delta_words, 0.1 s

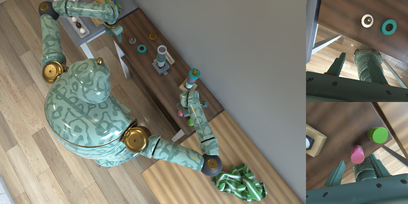R 170 1102 263, 0 100 1, 16 1 -99, 63. L -209 1054 679, 0 100 1, 73 1 -68, 56. Base. Camera 1203, 0 96 27, 100 0 0

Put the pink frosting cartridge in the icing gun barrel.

R right 1 down 15 tipaway 0 L right 0 B500500500
